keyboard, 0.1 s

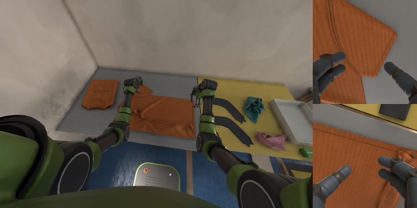R 300 732 498, -3 98 -18, 22 -17 -96, 44, tips 0 -31 146, 12 30 147, -12 30 147. L -146 755 679, 4 95 31, 33 -30 89, 63, tips 0 41 146, 12 -39 146, -12 -40 146. Base. Head 8 56. Camera 853, 0 83 56, 100 0 0

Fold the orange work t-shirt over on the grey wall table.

R> s1 L> r1 s1 B 21 0 0.0
